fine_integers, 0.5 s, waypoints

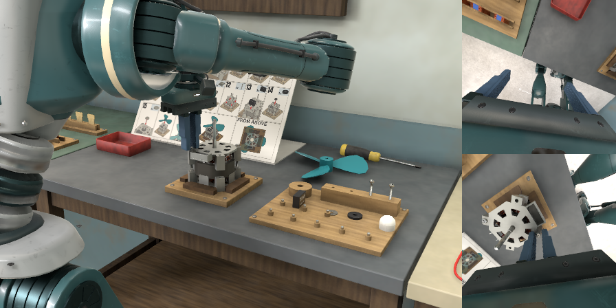R 347 -147 106, 0 -1 -100, -90 43 -1, 13. L 320 200 245, 0 0 -100, 0 -100 0, 110. Base. Camera -601 -594 435, 89 33 -32, 35 -93 1
34707,-14698,10648,16697,-26556,168,1332,31955,20003,24461,-31415,-2,-3,11000,0,0,0

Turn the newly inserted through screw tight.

34729,-14711,10627,18121,-25641,79,0,31980,19988,24471,-31417,-2,-7,11000,3,-4,0
